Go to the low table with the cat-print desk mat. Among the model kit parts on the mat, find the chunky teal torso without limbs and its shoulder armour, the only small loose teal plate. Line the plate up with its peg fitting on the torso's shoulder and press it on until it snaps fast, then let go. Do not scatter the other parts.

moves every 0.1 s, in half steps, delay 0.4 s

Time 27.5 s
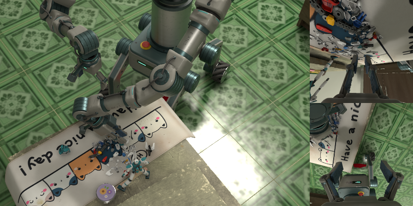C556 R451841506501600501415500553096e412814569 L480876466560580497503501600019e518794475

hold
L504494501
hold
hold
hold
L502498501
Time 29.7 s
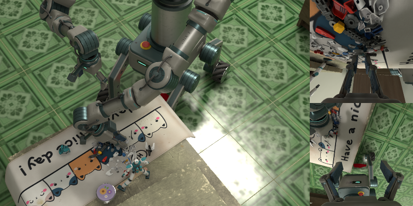C556 R452841506501600501415500553096e412814569 L480881464561579506484505599019e513797480

hold
L500496503
hold
hold
hold
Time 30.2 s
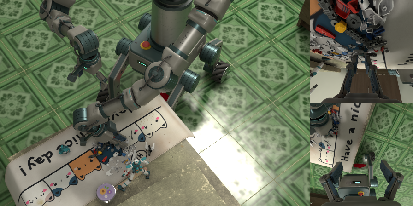C556 R452841506501600501415500553096e412814569 L480882465561579507482505598019e513797481

hold
L502496501499500502491
hold
hold
L503496503
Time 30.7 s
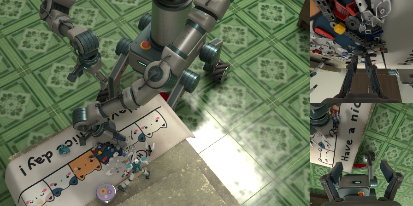C556 R451841506501600501415500553096e412814569 L480882465561579507482505598019e513797481

hold
L504494501
L504490501
L504482501
L507474504
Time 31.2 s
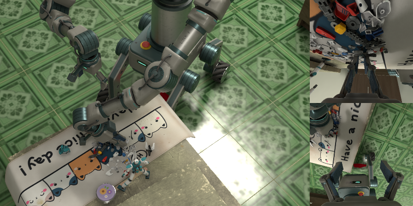C556 R451841506501600501415500553096e412814569 L480882465560579507482506598014e513797481

L507470504
L509470502
L506476502
hold
hold
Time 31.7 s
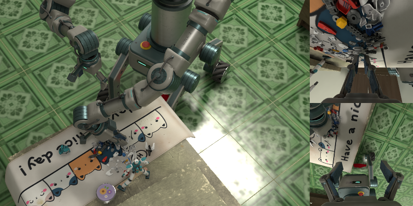C556 R451841506501600501415500553096e412814569 L480879465560580506482506598014e516796478

hold
hold
hold
hold
hold
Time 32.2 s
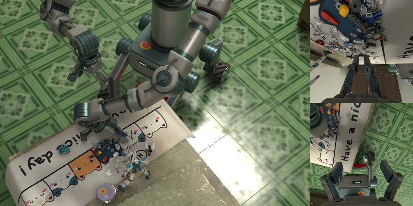C556 R451841506501600501415500553096e412814569 L481875465560579507482506598014e519795475

hold
hold
hold
hold
hold
R501496498498502496460 L502478501
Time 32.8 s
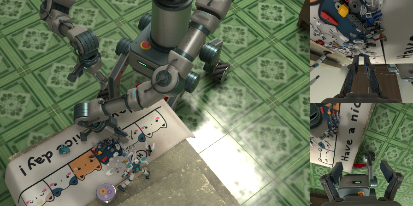C556 R452841506501600501415500553096e412814569 L481875465560579507482506598014e519795475

R501492496495504491460e485492508 L502460501500500503500e510482479
R501488496490506484460e472486515 L500450506505502512500e531476463
R501488493487510478460e467484524 L498450509509502523500
R501488490487512476460e470486530 L495458512513504537500
R502484488485510474473e481492531 L491468516515506547500
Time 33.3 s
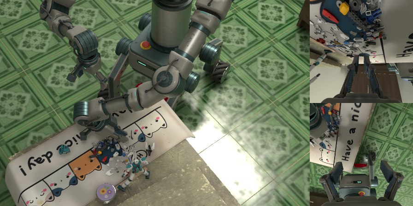C556 R452841505503600500416503554093e412814569 L481872465560580506482506598014e519795474

R503484490485510474500 L492474519517506551500
R502486488486510473500 L490474518519506552500
R501486490486510473500 L490474518519506552500
R501486490485512474500 L490474518519506552500
R501486490487512476500 L490472518517506551500
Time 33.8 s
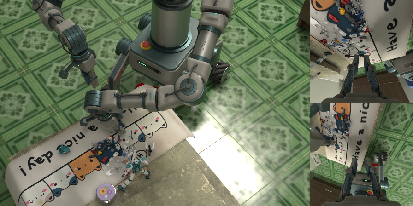C556 R452838503523596487424527559023e405811576 L479862468533594512487492599014e536789463

R502486488487510476500 L490472518517506551500
R503486490485510474500 L490472518517506554500
R502486491485510474500 L490470518517506554500
R501486490485512474500 L490470518516508553500
R499486489485512474500 L490470518516508553500e557516522
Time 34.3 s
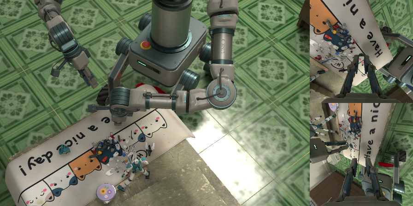C556 R452835499544585472440551562023e405813586 L476855473487596527502473596014e560791460

R501486490487510476500 L491470516517506554500e549520526
R501484490487510476500 L491470516517506554500
R502486488487512476500 L491470516516506553500
R505490488485510477500 L491470516517506551500
R514496486489508483500 L493472515516504550500
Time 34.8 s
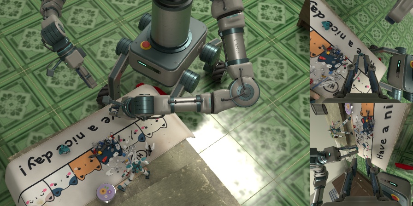C556 R452832496559568456462571559023e408817595 L473847478447574542524465591014e579795465

R523502482493506486500 L493474515514504546500
R531510482496504492500 L495480512510504532500
R534514481 L496488507507502519500
R528510485 L499494504504500511500
R518506491
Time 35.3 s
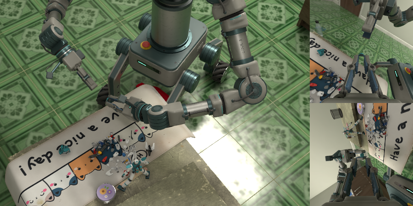C556 R454830492566550444482583553023e414821600 L471840482424536554545469584014e587804475

R507502498
hold
hold
hold
R502496501
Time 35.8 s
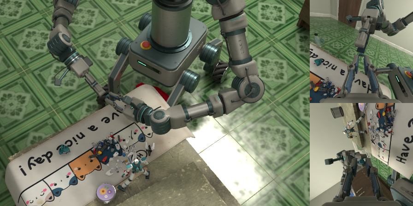C556 R461833488567548443485584552023e419824597 L470838483420523556550472582014e587810481

R500494503 L499496502
R500494503
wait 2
R503498500498498499500
R504500498500494497500
R507502495501492496500
R508502494501494496500
R509502495
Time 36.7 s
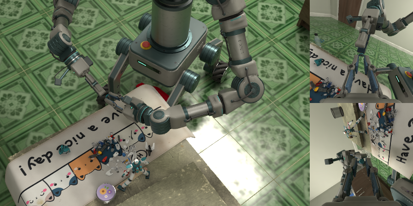C556 R461833489567548443485584552023e419825597 L470838483420523556550472582014e587810481

R510502498500498500500
R507502498
R504500498
hold
hold
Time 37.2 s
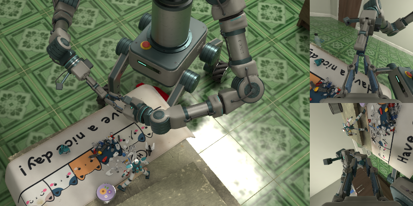C556 R463834487571546446485584552023e420825594 L470838483420523556550472582014e587810481

hold
R502496501500500500487
hold
hold
hold
